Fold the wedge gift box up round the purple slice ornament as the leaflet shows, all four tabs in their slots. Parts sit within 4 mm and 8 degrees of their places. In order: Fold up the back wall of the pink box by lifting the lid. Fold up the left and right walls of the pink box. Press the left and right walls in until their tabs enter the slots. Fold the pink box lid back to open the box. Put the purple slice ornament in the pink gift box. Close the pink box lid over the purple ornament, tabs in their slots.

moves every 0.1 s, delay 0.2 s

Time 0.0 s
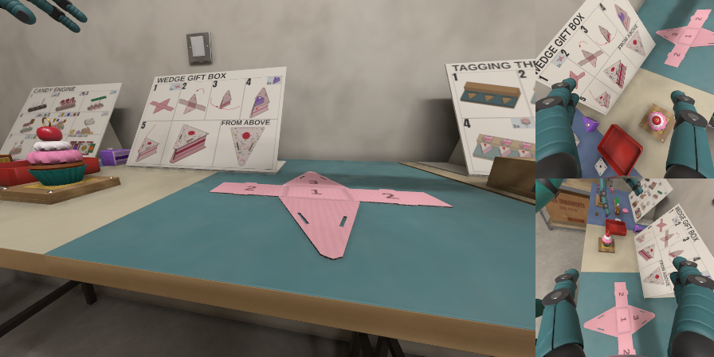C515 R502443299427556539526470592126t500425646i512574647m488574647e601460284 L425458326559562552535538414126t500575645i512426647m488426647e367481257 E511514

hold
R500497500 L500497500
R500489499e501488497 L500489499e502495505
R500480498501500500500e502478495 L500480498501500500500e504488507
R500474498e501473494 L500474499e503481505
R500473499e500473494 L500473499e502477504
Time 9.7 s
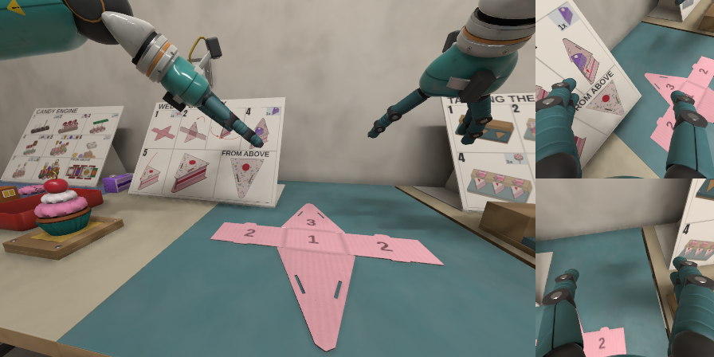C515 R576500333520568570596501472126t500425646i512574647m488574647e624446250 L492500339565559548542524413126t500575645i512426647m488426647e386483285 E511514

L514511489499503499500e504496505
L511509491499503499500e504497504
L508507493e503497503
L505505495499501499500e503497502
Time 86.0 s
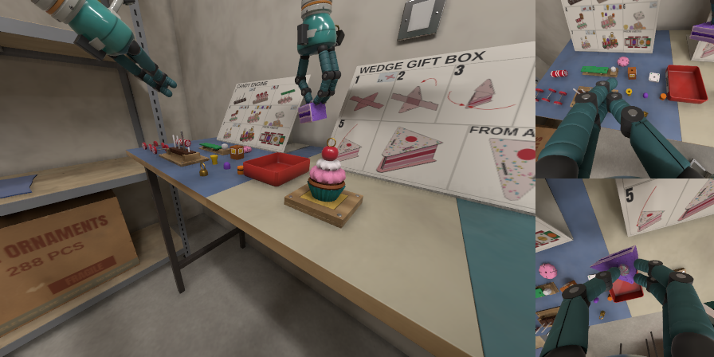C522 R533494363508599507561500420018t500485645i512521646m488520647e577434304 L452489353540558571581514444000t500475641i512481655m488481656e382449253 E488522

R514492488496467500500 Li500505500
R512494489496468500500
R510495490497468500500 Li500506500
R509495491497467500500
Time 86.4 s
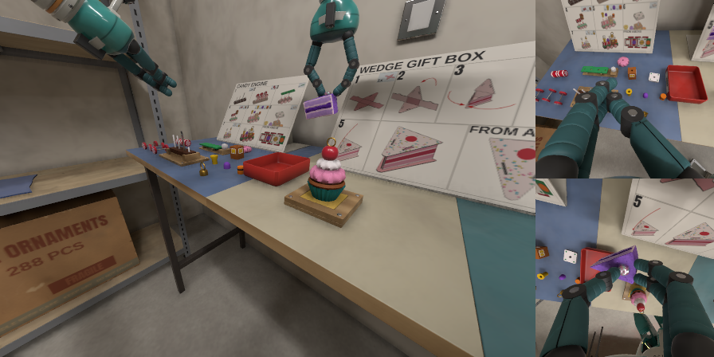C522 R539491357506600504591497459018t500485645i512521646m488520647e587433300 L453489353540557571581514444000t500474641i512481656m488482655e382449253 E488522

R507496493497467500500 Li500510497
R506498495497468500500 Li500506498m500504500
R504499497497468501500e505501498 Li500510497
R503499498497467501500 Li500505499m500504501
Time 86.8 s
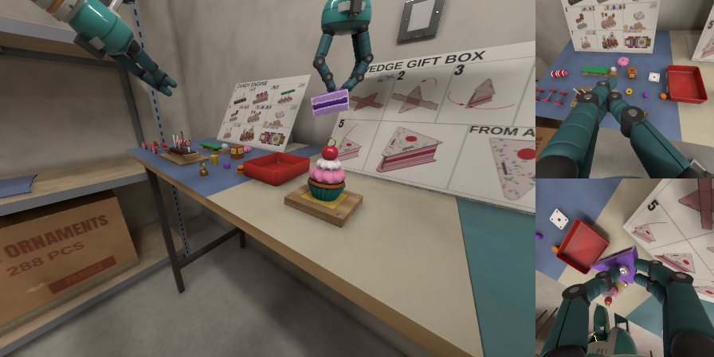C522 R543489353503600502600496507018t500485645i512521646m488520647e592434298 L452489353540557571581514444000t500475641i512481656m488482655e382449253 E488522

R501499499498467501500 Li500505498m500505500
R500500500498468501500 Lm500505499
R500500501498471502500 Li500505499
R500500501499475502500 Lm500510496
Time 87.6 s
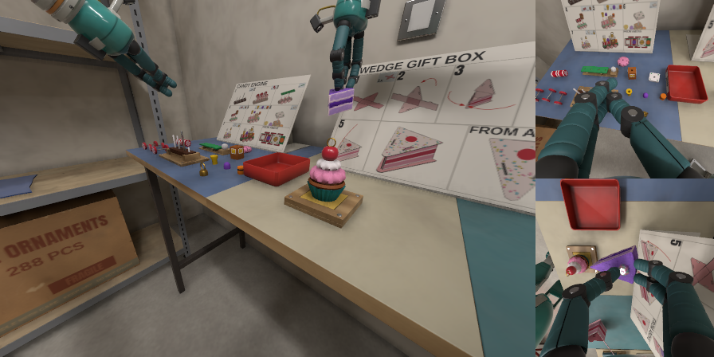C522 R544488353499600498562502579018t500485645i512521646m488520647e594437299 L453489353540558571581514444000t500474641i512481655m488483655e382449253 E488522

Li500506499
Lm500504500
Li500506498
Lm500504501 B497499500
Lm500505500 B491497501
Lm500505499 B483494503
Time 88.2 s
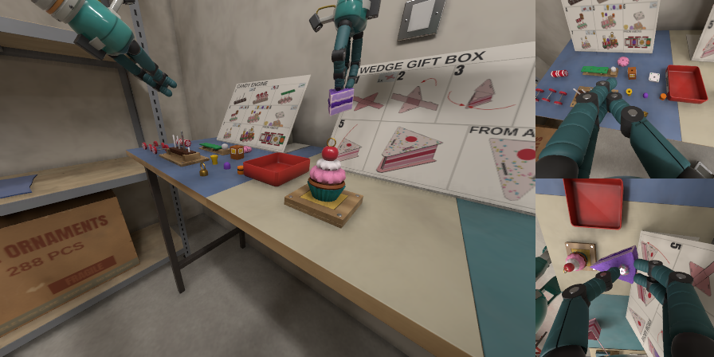C522 R544488353500600498558502581018t500485645i512521646m488520647e594437299 L453489353540557571581514444000t500474641i512481656m488482655e382449253 E488522

B476491504
Li500505500m500505498 B470489505
Lm500505498 B464487506
Li500505500 B458484507
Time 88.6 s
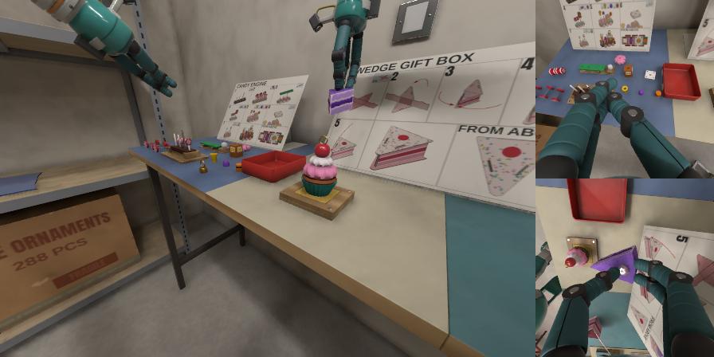C522 R544488353500600498559502581018t500485645i512521646m488520647e594437299 L453489353540558571581514443000t500474641i512481655m488482656e382449253 E488522

Lm500504498 B453482508
Li500506499 B448481509
Lm500504499 B444480509
Li500511497 B440478510
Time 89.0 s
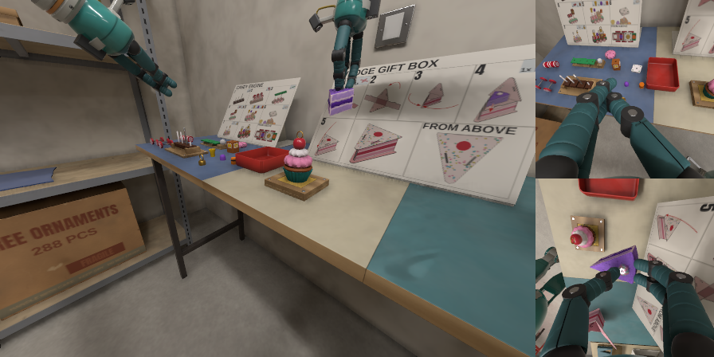C522 R544488353500600498559502581018t500485645i512521646m488520647e594437299 L453489353540558571581514444000t500474641i512480656m488483654e382449253 E488522

Li500506498m500504500 B438477510
Lm500504501 B436476511
Li500505498 B434475511
Li500505499 B433475511
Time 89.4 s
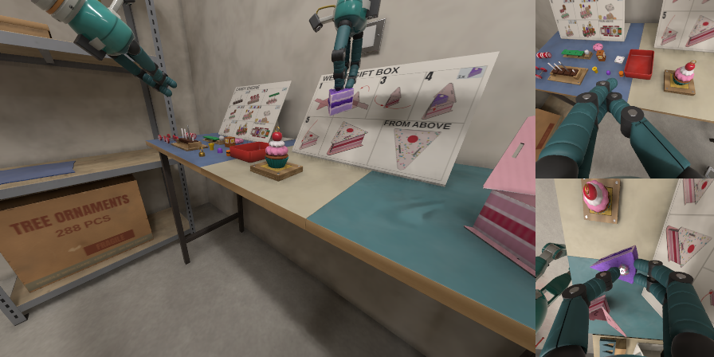C522 R544488353500600498559502581018t500485645i512521646m488520647e594437299 L453489353540557571581514444000t500474641i512481655m488483654e382449253 E488522

Lm500505499 B433476511
Li500505500m500505498 B434476511
Li500505500 B436476510
Li500505500 B439477510
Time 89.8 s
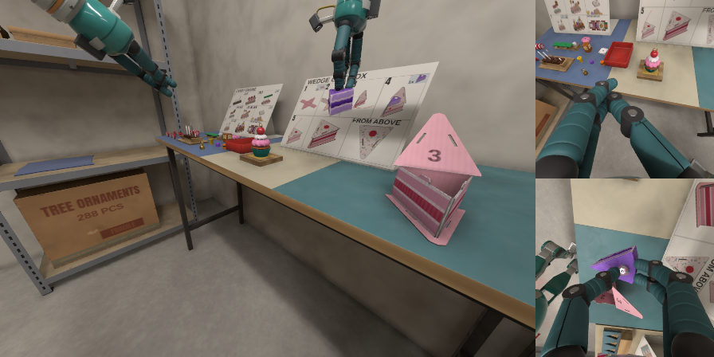C522 R544488353500600498559502581018t500485645i512521646m488520647e594437299 L453489353540557571581514444000t500474641i512481655m488481656e382449253 E488522

B442478510
Li500506499m500504498 B445480509
B449482508
Li500506498m500504499 B454483507
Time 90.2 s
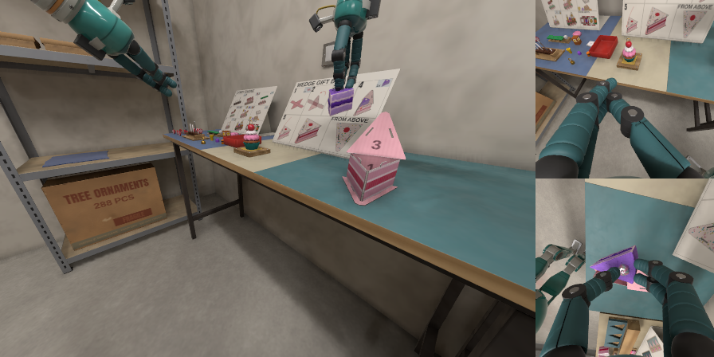C522 R544488353500600498559502581018t500485645i512521646m488520647e594437299 L453489353540557572581514444000t500474641i512480656m488482655e382449254 E488522

B460485507
Lt500493495m500504500 B466488506
Lt500492494i500505498m500504500 B473490505
Lt500493495m500504501 B479492503
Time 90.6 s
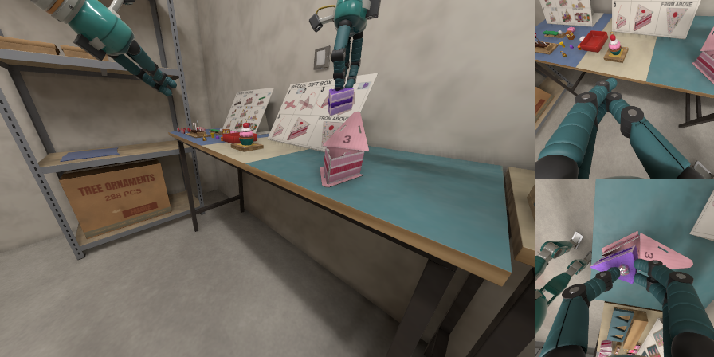C522 R544488353500600498559502581018t500485645i512521646m488520647e594437299 L452489353540557572581514444000t500474640i512481655m488483654e382449254 E488522

B486495502
Li500505500m500505499 B493498501
hold
hold
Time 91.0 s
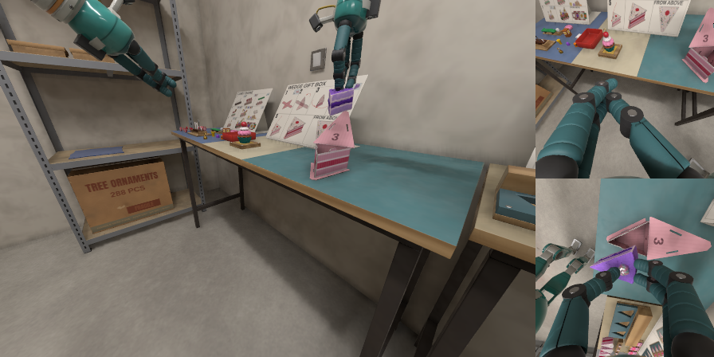C522 R544488353500600498559502581018t500485645i512521646m488520647e594437299 L452489353540557572581514444000t500474641i512482654m488481656e382449254 E488522

Lt500492494i500505500m500505498
Lt500493495
Lt500492494m500504498
Lt500493495m500504499
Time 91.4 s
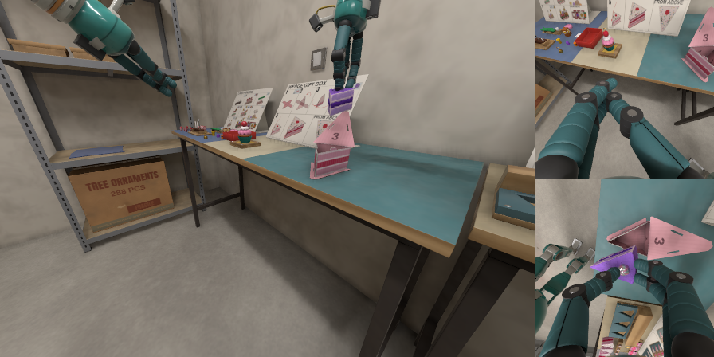C522 R544488353500600498559502581018t500485645i512521646m488520647e594437299 L452489353540558571581514444000t500474641i512481656m488482655e382449253 E488522

Lt500492494m500504500
Lt500493495i500506498
Lt500492494m500504500
Lt500493495
R500502501 Li500505498
R500506503 Lt500492494i500505499
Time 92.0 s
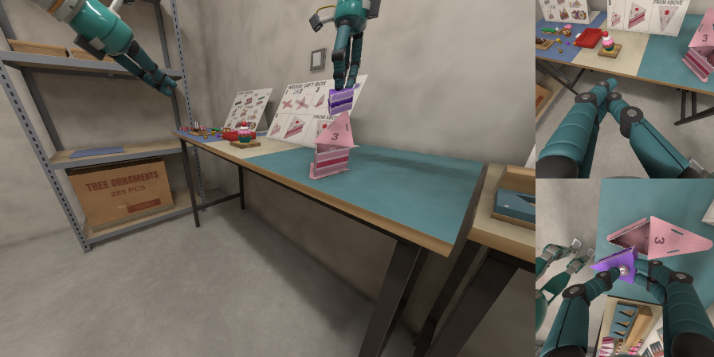C522 R544488353500600498559502581018t500485645i512521646m488520647e594437299 L453489353540557571581514444000t500474641i512481655m488482655e382449253 E488522

R499514506 Lm500505499
R499522510 Li500505500m500505498
R499526512500501500500 Lt500493495i500505500
R499526512
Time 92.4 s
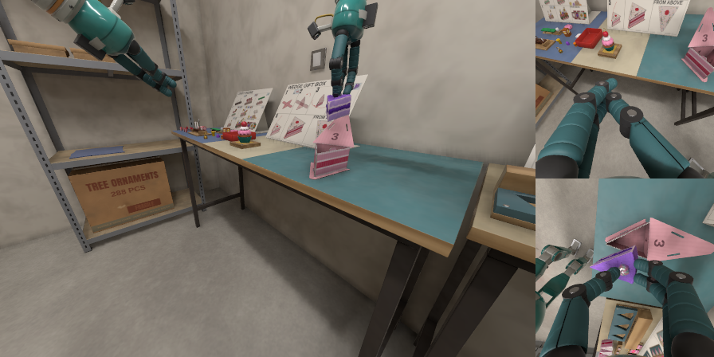C522 R543493354500600498559502581018t500485645i512521646m488520647e594438300 L453489353540557571581514444000t500474640i512481655m488482655e382449253 E488522

R499522510
R500515507 Li500506499
R499507503 Li500506498
R500503501 Lm500504500
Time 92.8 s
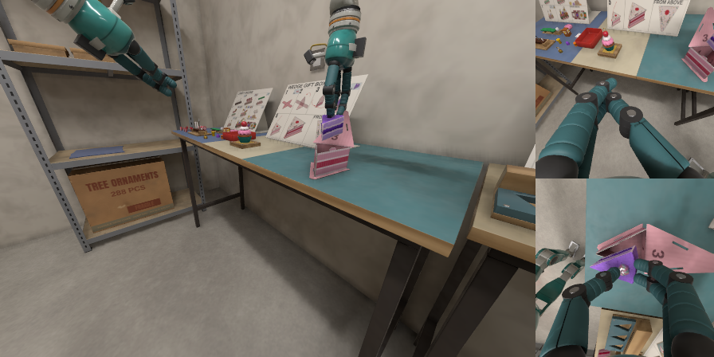C522 R543503359500600498559502580018t500485645i512521646m488520647e591443302 L453489353540558571581514444000t500474641i512480656m488483654e382449253 E488522

hold
R500500500 Li500505498
Li500505499
R500503500
R500508500 Li500505500m500505499
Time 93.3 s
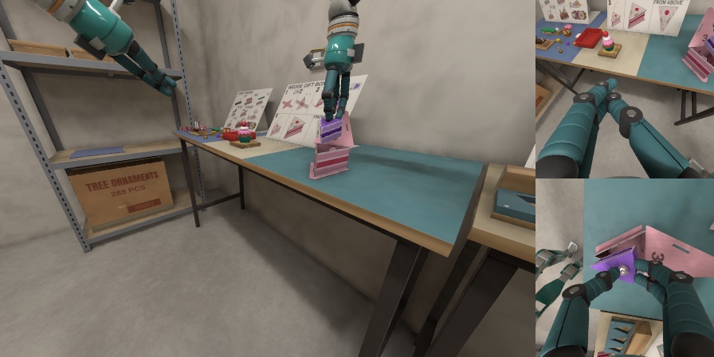C522 R543504360500600498559502581018t500485645i512521646m488520647e591445303 L453489353540557571581514444000t500474640i512482654m488482655e382449253 E488522

R500516499 Li500505500m500505498
R500523500 Li500505500
R500526500 Lm500504498
R500526500 Lm500504499
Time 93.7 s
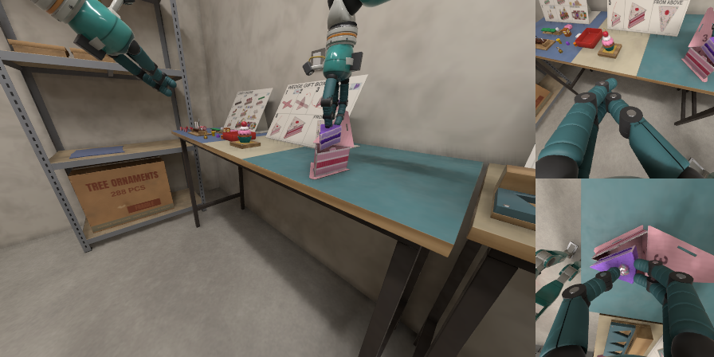C522 R543509360500600498559502581018t500485645i512521646m488520647e591446303 L452489353540558571581514444000t500474640i512481655m488482654e382449253 E488522

R500521500 Li500506499m500504500
R500515500 Li500506498
R500510500e499502501 Lm500504501
R500508500t500505498e498499501 Lm500504500
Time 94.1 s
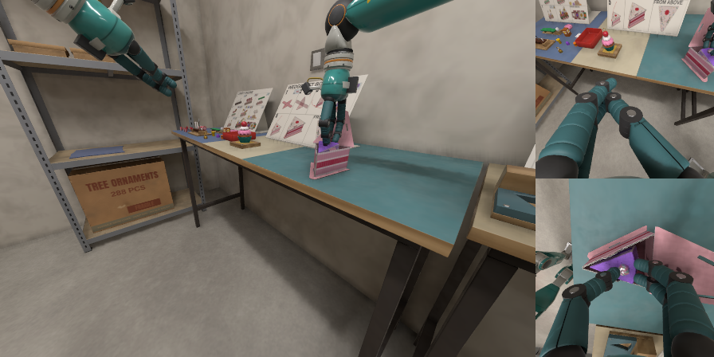C522 R543519360500600498559502581018t500485645i512521646m488520647e591451304 L452489353540558571581514444000t500474640i512480656m488482654e382449253 E488522

R501505502504500498500t500502499i500497499m500498499e501497499 Li500505498
R502502504510500493500t500499500i500501500m500501500 Li500505499m500505498
R502501503514500490500t500498500i500502500m500502500
R501501502516500489500t500492501i500504501m500504501 Li500505500
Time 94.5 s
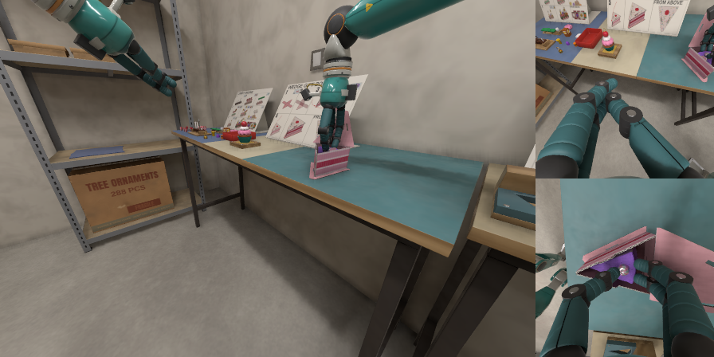C522 R544522360502600502559497581016t500486645i512519646m488519646e591451304 L453489353540557571581514444000t500474641i512482654m488482655e382449253 E488522

R501500502515501490500i500501500m500501500 Li500505500
R502500502513501491500t500494500 Li500505500
R502501502509500493500t500496500 Lm500504498
R501501501t500497500
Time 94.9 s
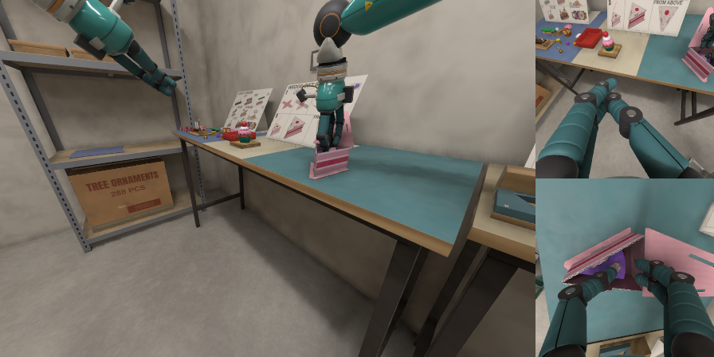C522 R544522362518595524557470576025t500480645i512522646m488522647e591448303 L452489353540557572581514444000t500474640i512481655m488482654e382449254 E488522

R501501501501500499500 Li500506499m500504499
Rt500497501 Li500506498
Lm500504500
R500499500 Lm500504501
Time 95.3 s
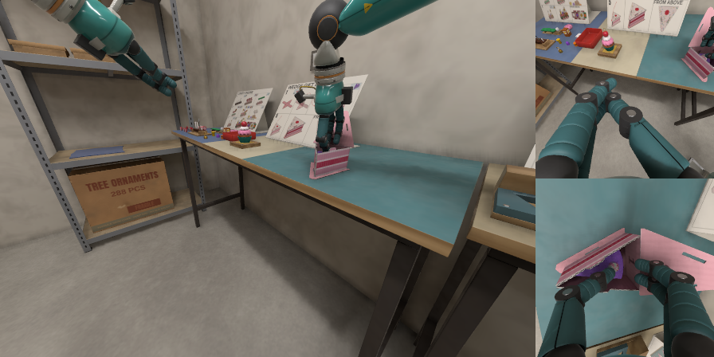C522 R545522362522593530555463574026t500478645i512522646m488521646e591447303 L452489353540558571581514444000t500474640i512480656m488483653e382449253 E488522

R499495499t500496501i500501500m500502500
R499491499498500501500t500494501i500503500m500504500 Li500505498
R500487499496500503500t500497500 Li500505499m500505499
R501484500493500505500 Lm500505498
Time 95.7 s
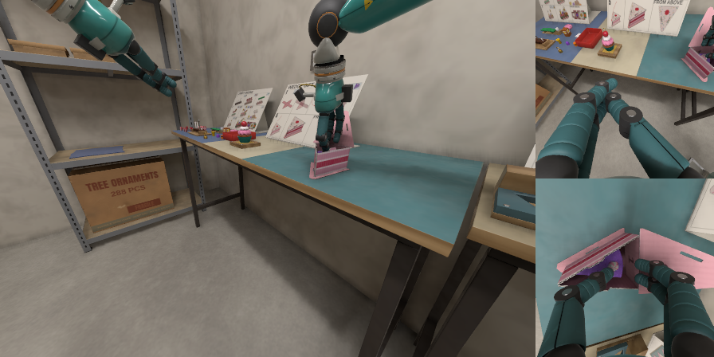C522 R544520362522593530555463575030t500475646i512522646m488522646e591446303 L453489353540558571581514444000t500474640i512481655m488481655e382449253 E488522

R501481501490500507500t500501499 Li500505500
R500480501488500508500 Li500505500
R501479501487500509500t500501500 Li500505500
R501480501487499509500
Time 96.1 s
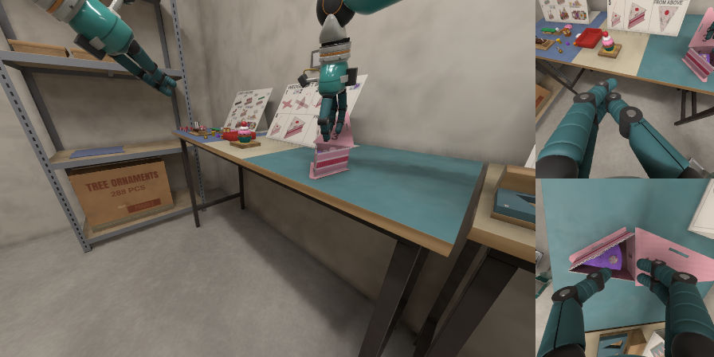C522 R545513362514597518558477578034t500473645i512524646m488525646e592444302 L453489353540557571581514444000t500474640i512481655m488482654e382449253 E488522

R501483501489499507500 Lm500504498
R500488501492500505500 Li500506499
R500492501495500504500 Li500506498m500504499
R500496500
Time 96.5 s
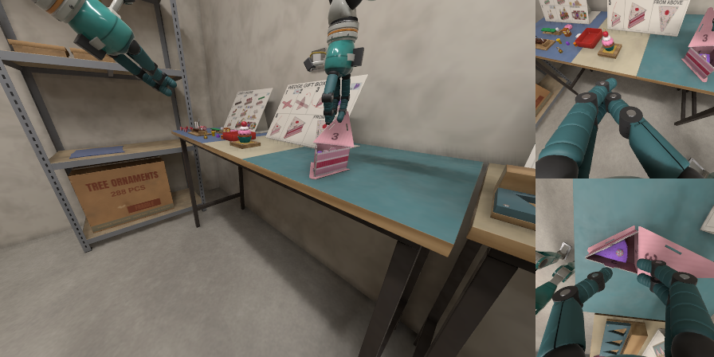C522 R545505362502600501559498581034t500474645i512525646m488525646e591444303 L452489353540558571581514444000t500474640i512481656m488483654e382449253 E488522

Lm500504500
Li500505498m500504501
hold
Rt500501500 Li500505499
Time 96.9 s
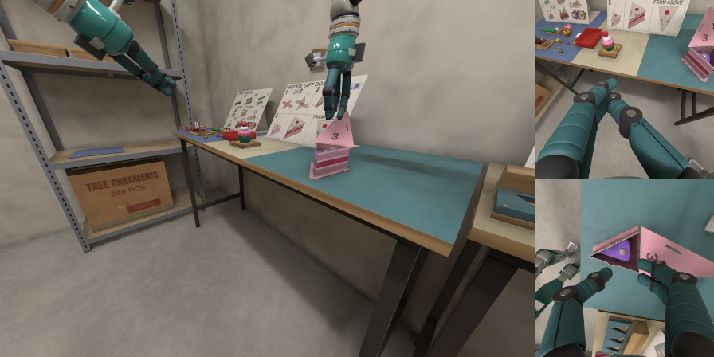C522 R544503362499600498559502581034t500474645i512525646m488525646e590444303 L452489353540558571581514444000t500474640i512481655m488482654e382449253 E488522

R500501500501500499500t500502500i500499500m500499500 Lm500505499
R500502500502500498500t500505499i500497500m500497500 Li500505500m500505498
R499505499505501496500t500501500i500499500m500499500 Li500505500
R498508498509501494500t500504499i500497500m500497500 Li500505501
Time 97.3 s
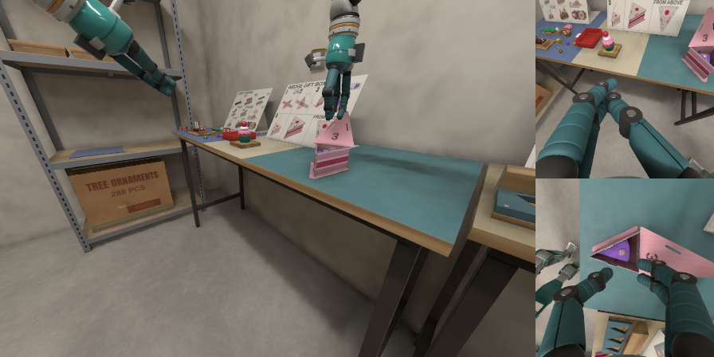C522 R544504362500600499559501581032t500475645i512524646m488525646e590444303 L452489353540558571581514444000t500474640i512482654m488482655e382449253 E488522

R497511497512500492500t500499500i500501500m500501500 Li500505500
R496513497514500490500t500503500i500498500m500498500 Li500506499
R496516497514500490500t500499500i500501500m500501500 Li500511496m500504498
R496518497513500491500t500502500i500498500m500498500e496497501 Li500506498m500504499
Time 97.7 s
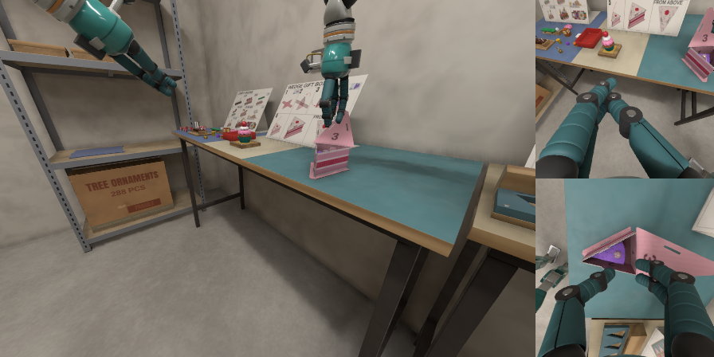C522 R544508361511599514559483579028t500478645i512522646m488523646e592443302 L453489353540557571581514444000t500474641i512480656m488483654e382449253 E488522

R497521498509501494500t500499500i500499500
R498523499505500497500m500499500 Lm500504500
R500521500 Li500505498m500504500
R501515500 Lm500504501
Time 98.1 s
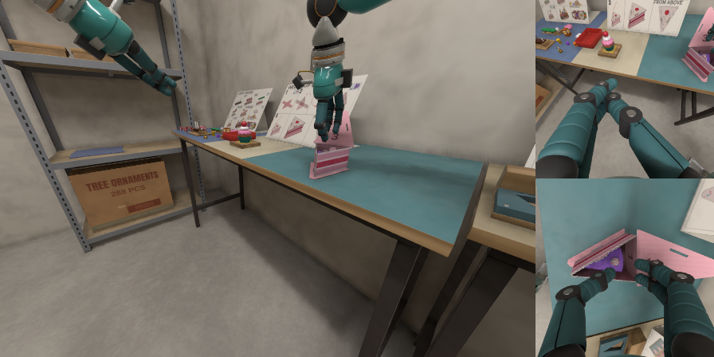C522 R543516361522593529556463574026t500479645i512521646m488522646e590443303 L452489353540557571581514444000t500474640i512481655m488482654e382449254 E488522

R500509500 Lm500504500
R500507500
R501505500 Li500504500
R503502500 Lm500505498
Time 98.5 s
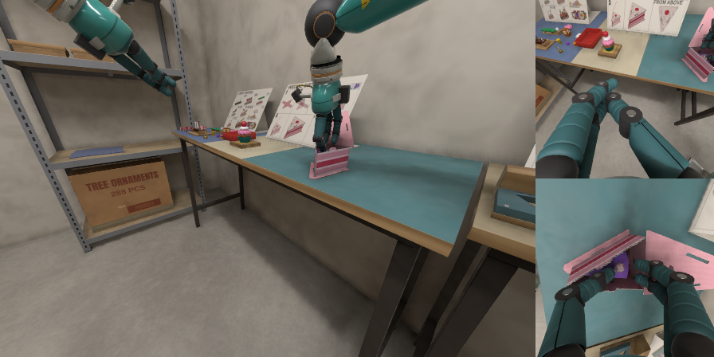C522 R543522361522593530555463574027t500478645i512521646m488522646e590446304 L453489353540557571581514444000t500474640i512482654m488481655e382449253 E488522

R505501501t500499501
R505500501 Li500505500
R503497500t500498501 Li500505501
R501493500t500498501 Li500505500
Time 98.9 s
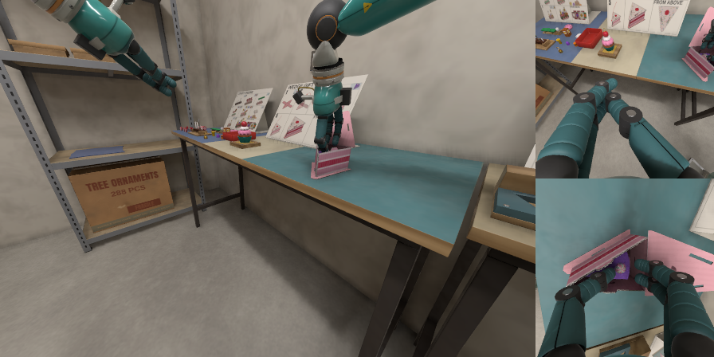C522 R544522361522593530555463574026t500478645i512521646m488522646e590446304 L452489353540557571581514444000t500474640i512481655m488482654e382449253 E488522

R500486501 Li500506499m500504498
R500480500t500501500 Lm500504499
R500473500t500501499 Li500506498
R500466500 Lm500504500
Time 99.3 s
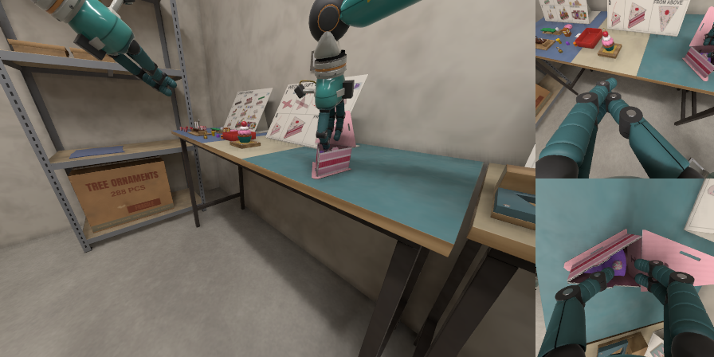C522 R544518361522593530555463574028t500477646i512521646m488522646e591445303 L453489353540558571581514444000t500474641i512481656m488483654e382449253 E488522

R500469500 Lm500504500
R500479500 Li500505498m500504501
R500489500 Lm500504500
hold
